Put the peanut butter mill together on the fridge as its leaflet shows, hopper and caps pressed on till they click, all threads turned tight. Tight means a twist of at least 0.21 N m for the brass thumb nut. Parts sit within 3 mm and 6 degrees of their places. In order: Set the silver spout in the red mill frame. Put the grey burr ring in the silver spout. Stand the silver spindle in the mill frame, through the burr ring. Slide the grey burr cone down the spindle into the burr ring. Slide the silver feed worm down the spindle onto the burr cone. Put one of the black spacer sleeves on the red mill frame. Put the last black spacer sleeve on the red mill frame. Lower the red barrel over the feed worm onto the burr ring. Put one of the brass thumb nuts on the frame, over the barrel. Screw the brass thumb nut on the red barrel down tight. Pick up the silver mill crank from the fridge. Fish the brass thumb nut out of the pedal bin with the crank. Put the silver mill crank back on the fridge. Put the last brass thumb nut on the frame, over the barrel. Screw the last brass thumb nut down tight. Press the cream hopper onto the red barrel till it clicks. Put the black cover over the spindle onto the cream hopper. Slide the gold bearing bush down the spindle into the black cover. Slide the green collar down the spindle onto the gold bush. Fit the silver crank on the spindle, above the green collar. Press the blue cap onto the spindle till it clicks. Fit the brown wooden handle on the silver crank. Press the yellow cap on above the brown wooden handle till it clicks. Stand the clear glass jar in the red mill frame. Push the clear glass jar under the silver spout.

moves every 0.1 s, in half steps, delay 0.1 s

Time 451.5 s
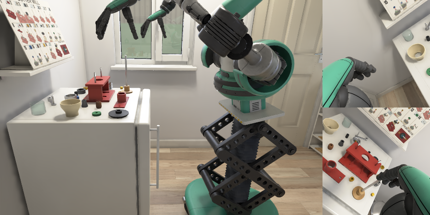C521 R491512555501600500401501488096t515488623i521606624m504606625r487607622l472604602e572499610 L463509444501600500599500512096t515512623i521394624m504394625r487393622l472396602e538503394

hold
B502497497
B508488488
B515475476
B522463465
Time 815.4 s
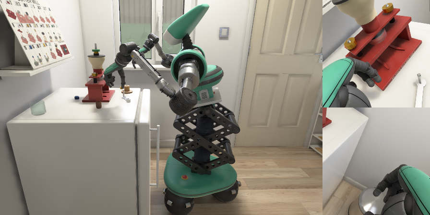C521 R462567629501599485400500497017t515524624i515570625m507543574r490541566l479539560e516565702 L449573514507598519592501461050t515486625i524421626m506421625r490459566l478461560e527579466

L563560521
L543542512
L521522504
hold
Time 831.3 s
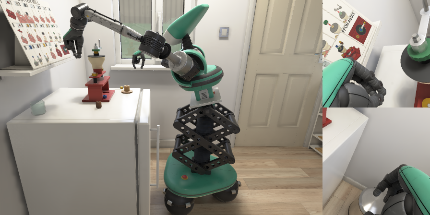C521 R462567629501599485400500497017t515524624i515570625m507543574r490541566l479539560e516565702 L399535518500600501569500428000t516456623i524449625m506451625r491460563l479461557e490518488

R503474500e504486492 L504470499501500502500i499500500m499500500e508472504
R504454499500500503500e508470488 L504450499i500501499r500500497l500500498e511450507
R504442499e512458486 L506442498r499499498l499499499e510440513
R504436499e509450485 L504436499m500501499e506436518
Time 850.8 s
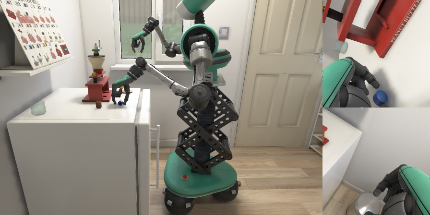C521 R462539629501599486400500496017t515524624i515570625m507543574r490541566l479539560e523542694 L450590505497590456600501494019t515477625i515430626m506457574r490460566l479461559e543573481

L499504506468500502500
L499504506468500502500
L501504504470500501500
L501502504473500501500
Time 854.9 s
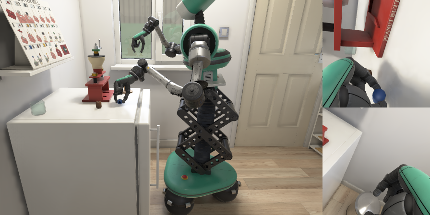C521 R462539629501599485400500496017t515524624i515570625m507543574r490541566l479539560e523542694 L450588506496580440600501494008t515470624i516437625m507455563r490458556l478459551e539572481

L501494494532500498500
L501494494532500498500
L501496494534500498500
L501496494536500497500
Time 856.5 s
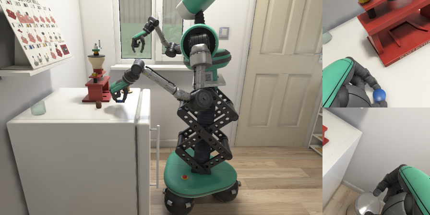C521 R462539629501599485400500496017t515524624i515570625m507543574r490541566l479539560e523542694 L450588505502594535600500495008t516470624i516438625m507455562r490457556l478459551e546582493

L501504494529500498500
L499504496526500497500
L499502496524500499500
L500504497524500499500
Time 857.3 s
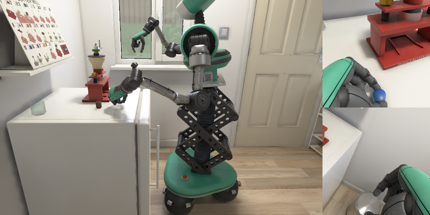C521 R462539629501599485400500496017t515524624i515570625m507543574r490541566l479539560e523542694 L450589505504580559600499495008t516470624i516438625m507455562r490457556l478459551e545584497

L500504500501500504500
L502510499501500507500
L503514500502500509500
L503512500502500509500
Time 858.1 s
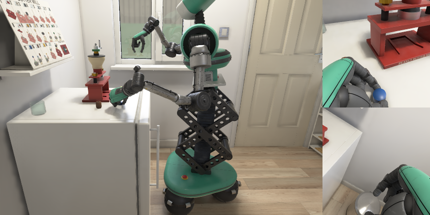C521 R462539629501599485400500496017t515524624i515570625m507543574r490541566l479539560e523542694 L450591504499580560600506495008t518469624i516437625m507455562r490457556l478459551e547585499

Lt499495499i500506499
Lt499500500i500500501
Lt500501500i500499500
Lt500502500i501499499
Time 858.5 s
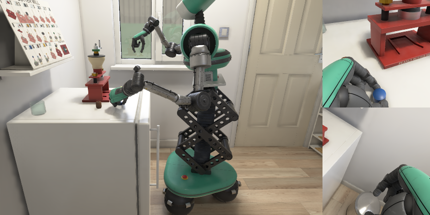C521 R462539629501599485400500496017t515524624i515570625m507543574r490541566l479539560e523542694 L450591504499580560600505495009t518470624i515435626m507455562r490457556l478459551e547585499

Lt499503500i500499499
Lt499504500i500498499
Lt498511500i500491500m500501504r500500503l500500502
L501498502t497513501i500492500m500501506r500501503l500501503
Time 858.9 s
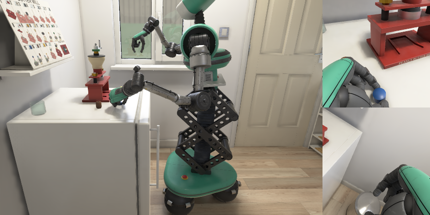C521 R462539629501599485400500496017t515524624i515570625m507543574r490541566l479539560e523542694 L450591504499580560600505495013t519472624i516432625m507456563r490457556l478459551e547585499

L501480502t495513500r500502507l501502506
R500500500 L501462502t495510500i499499500m500500506r500501504l501502505
L497460510t497502500m500500506l500500503
L499470524t500497500r500500502l500500502
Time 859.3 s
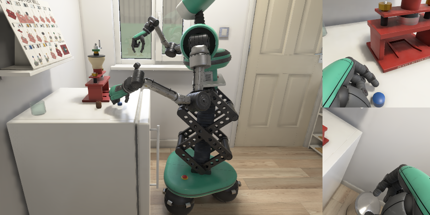C521 R462539629501599485400500496017t515524624i515570625m507543574r490541566l479539560e523542694 L450585505499580560600506495028t514485624i515427625m507457571r490459562l479461557e546585498

L497478548t501495500m500500503r500500502l500500502
L498476565t501496500
L500466561r500500502
L504456540
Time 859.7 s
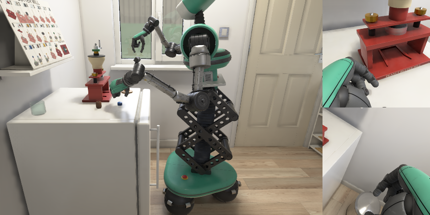C521 R462539629501599486400500496017t515524624i515570625m507543574r490541566l479539560e523542694 L449580516499580560600505495024t515480624i515427625m507457574r490459564l478461559e545585500

L505454503
L506462472r500501501
L506492449
L502520442
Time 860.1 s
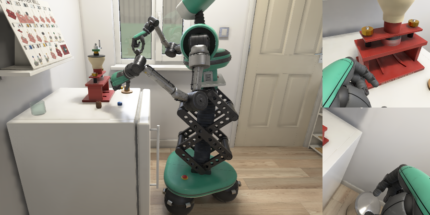C521 R462539629501599485400500496017t515524624i515570625m507543574r490541566l479539560e523542694 L450574513499580560600506495023t515480624i515427625m507457574r490460566l478461559e543584497

L497544448
L495550461
L497538480
L499516493
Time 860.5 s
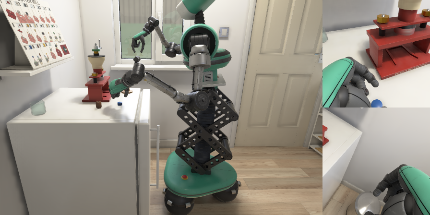C521 R462539629501599485400500496017t515524624i515570625m507543574r490541566l479539560e523542694 L450582505499580560600505495023t515480624i515427625m507457574r490460566l478461559e545584497

hold
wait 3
Lt500501500i500498500m500500501
Lt500507502i501490502m499499512
Lt500519502i503480502m498488533
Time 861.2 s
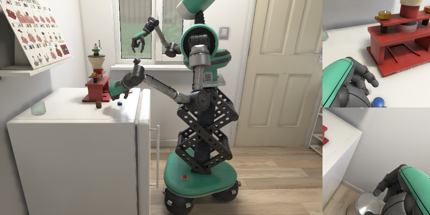C521 R462539629501599485400500496017t515524624i515570625m507543574r490541566l479539560e523542694 L450583505499580560600505495024t515480624i515426625m507457574r490460566l478461559e545584497

Lt501527499i507474499m497463547
Lt501525497i506481497m500446538
Li506487497m501455520
Lm502472503
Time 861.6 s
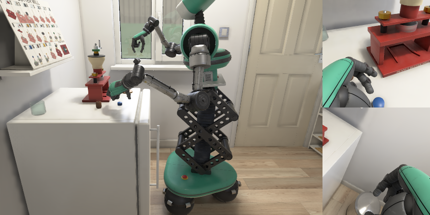C521 R462539629501599485400500496017t515524624i515570625m507543574r490541566l479539560e523542694 L450583505499580560600505495085t515508624i521399625m504416624r490460566l478461559e545584497

Lm501485500
hold
hold
hold
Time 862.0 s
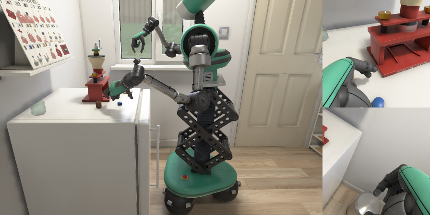C521 R462539629501599485400500496017t515524624i515570625m507543574r490541566l479539560e523542694 L450583505499580560600505495096t515512623i524394624m506394626r490460566l478461559e545584497

L500498503489502499500t500495501i500503501m500501500
L500498503476504499500t500488501i500510501m500507499
L501496504464504500500t500484501i500515501m500512500
L501498504462504500500t499486501i500512500m501512500
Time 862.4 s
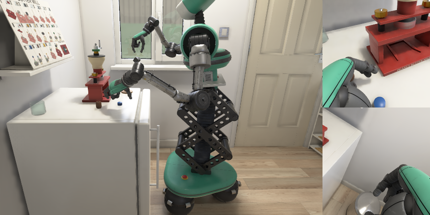C521 R462539629501599485400500496017t515524624i515570625m507543574r490541566l479539560e523542694 L450583505500587548600504492084t516501624i524404626m506400625r490460566l478461559e545582494

L501498507460504501500t499487500i500511500m501513500
L501498507460506501500t500487500i500511500m500512500
L501498507458506502500t500488500i500512500m500512500
L501498507458506502500t500491500i500511500m500512500
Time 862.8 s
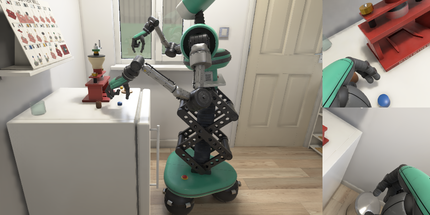C521 R462539629501599485400500496017t515524624i515570625m507543574r490541566l479539560e523542694 L450583505501598522599502487054t515486624i524419626m506416625r490460566l478461559e545579488

L502500506463504501500t500498500i500505500m500510500
L501500504468504502500t500498500i500504500m500505500
L501500504481502502500t501500500m500501500
Lt500494499i500504499m500502499r500500499l501500499
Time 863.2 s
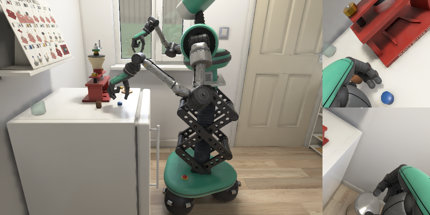C521 R462539629501599485400500496017t515524624i515570625m507543574r490541566l479539560e523542694 L450583505500600500599500485042t515482624i524425626m506424625r490460566l478461559e545576485

Lt500500499i500501500m500501500r500499500l501500500
Lt500496500i500502500m500503500
Lt500501500i500499500m500500501r500500501l500500501
L499508498i500501500
L497522500499500498500t500496500i500503500m500503500r500500499l500500499
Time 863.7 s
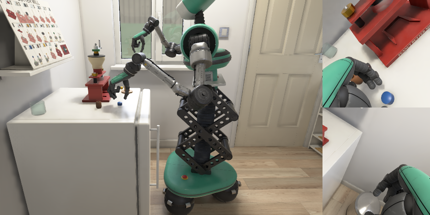C521 R462539629501599485400500496017t515524624i515570625m507543574r490541566l479539560e523542694 L450583505500600500599500485038t515479624i524427625m506426625r490460566l479461559e545576485

L497534500t500499500i500501500m500502499r500500499l500501500
L498538501t500497500m500502499l500501500
L500530500t500501500r500500501l500500501
L500514500
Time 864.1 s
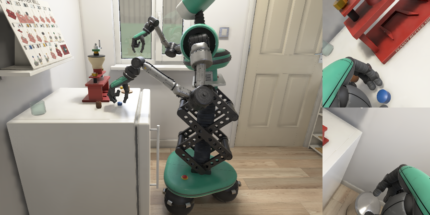C521 R462539629501599485400500496017t515524624i515570625m507543574r490541566l479539560e523542694 L450590505501600500599499485034t515477624i524428625m506428625r490460565l479462559e547577486

hold
L500500500
hold
Lt500498500i500502500m500502500
Lt500496500i500504500m500504500
hold
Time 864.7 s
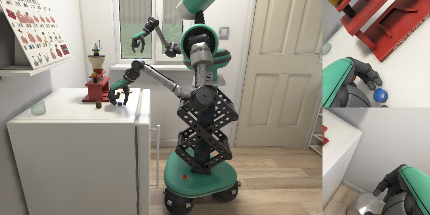C521 R462539629501599485400500496017t515524624i515570625m507543574r490541566l479539560e523542694 L450590505500600500599500485032t515477624i524430625m506430625r490460566l478461560e548577486

Li500504500m500504500
Lt500497500i500504500m500504500
Lt500497500i500504500
Lt500497500i500504500m500504500
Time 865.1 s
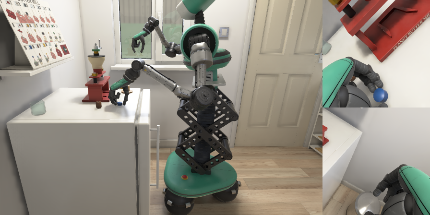C521 R462539629501599485400500496017t515524624i515570625m507543574r490541566l479539560e523542694 L450590505500600500599499485024t515474624i524435625m506435625r490460566l478461560e548577486

Lt500496500i500504500m500504500
Li500504500
Lt500496500i500505500m500504500
Lt500501500i500499500m500504500
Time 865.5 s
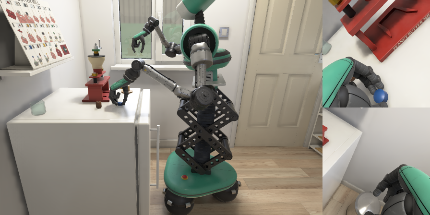C521 R462539629501599485400500496017t515524624i515570625m507543574r490541566l479539560e523542694 L450590505500600500599499485019t515472624i524438626m506438625r490460566l478461560e548577486

Li500499500
Lt500491498i499504499m500502499r500500499l500500499
Lt501482495i499509497m500505497r500500497l501500497
Lt501480494i499510497
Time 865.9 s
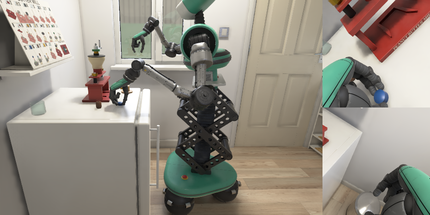C521 R462539629501599485400500496017t515524624i515570625m507543574r490541566l479539560e523542694 L450590505500600500599500485016t515471624i524439625m506440625r490460565l478461559e548577486

L500494500t501484495i499508497m499506497r500500497
L500488500i498509497m499507497r500500497l501500497
L500482500t502484496
L500480500m500508497r500500497
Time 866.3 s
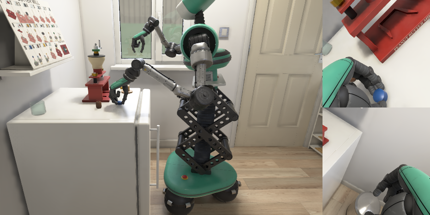C521 R462539629501599485400500496017t515524624i515570625m507543574r490541566l479539560e523542694 L450589505500600500599500485015t515470624i524439625m506440625r490460561l479461555e547577486

L500484500t502483495i498510497r500500497l500500498
hold
Lt502482494r500499497l500499498
Ll500499498
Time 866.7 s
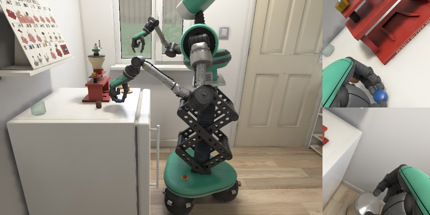C521 R462539629501599485400500496017t515524624i515570625m507543574r490541566l479539560e523542694 L449587505500600500599500485015t515469624i524439625m506440625r490460558l479460553e546576485

Li498511496m500508496
L496488498t503481494m500509496r499499499l500499499
L487468493502504499500
L473442491502508499500t503480493m499509496l500499499
L457420491502510499500t502480493i498512496r500499499
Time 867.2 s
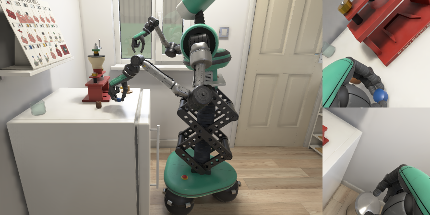C521 R462539629501599485400500496017t515524624i515570625m507543574r490541566l479539560e523542694 L448583504501600500599499483015t516469624i524439625m507440625r490459557l478459551e541574483

L445408495502510499500t502479493e407456477
L439402500502510499500m500510496r500498499
L435402508503512500500
L433402512503512500500
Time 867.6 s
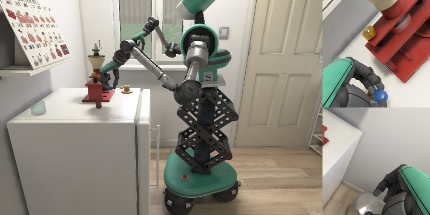C521 R462539629501599486400500497017t515524624i515570625m507543574r490541566l479539560e523542694 L435562504502600501597498475014t516469624i524439625m506440625r490457556l478459551e522563479

L432404518503512500500
L432404523503512500500
L435404531503512500500
L440406540503512500500
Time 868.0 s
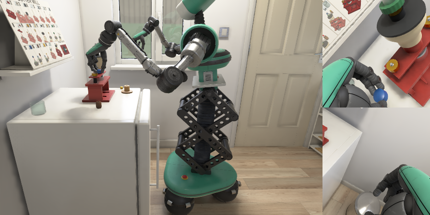C521 R462539629501599486400500497017t515524624i515570625m507543574r490541566l479539560e523542694 L423545508503600503595498468014t516469624i524439625m506440625r490457556l478459551e503549482

L446408551503510500500
L454410562503510500500
L466414573503512500500
L482420583502512499500
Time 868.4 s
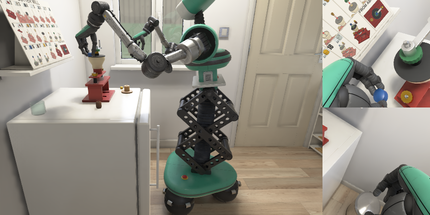C521 R462539629501599486400500496017t515524624i515570625m507543574r490541566l479539560e523542694 L413527518505600505592497461014t516469624i524439625m506440625r490457556l478459551e488535493

L497434587500510500500e465450543
L511452578501508502500e481464525
L514472556501506502500e493478508
L510486528503504500500
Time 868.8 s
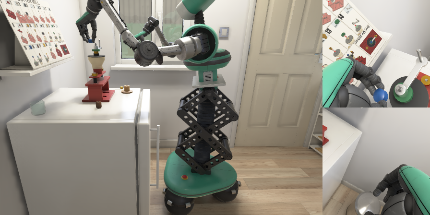C521 R462539629501599485400500496017t515524624i515570625m507543574r490541566l479539560e523542694 L412516535505600505589497454014t516469624i524439625m506440625r490457556l478459551e483527499

hold
hold
hold
L505506503499500506500
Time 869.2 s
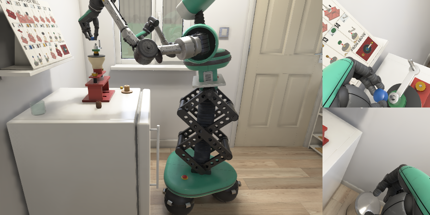C521 R462539629501599486400500496017t515524624i515570625m507543574r490541566l479539560e523542694 L413515536506600505588497453014t516469624i524439625m506440625r490457556l478459551e483527499

L512510508497500510500
L516514513496500514500
L514512512496500514500
L509510508
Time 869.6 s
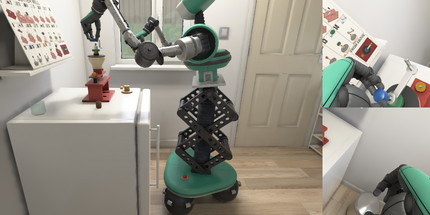C521 R462539629501599485400500496017t515524624i515570625m507543574r490541566l479539560e523542694 L415517538498600503588503453014t516469624i524439625m506440625r490457556l478459551e485532497

L501508502
L496508498
L494510499
L497510500
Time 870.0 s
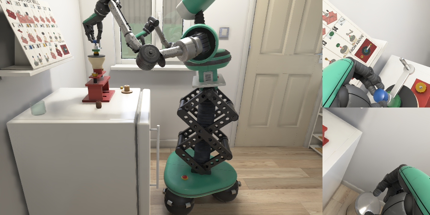C521 R462539629501599485400500496017t515524624i515570625m507543574r490541566l479539560e523542694 L415519539496600503588505453014t516469624i524439625m506440625r490457556l478459551e485533496

L500510500
L503514500
L506520501
L504524499
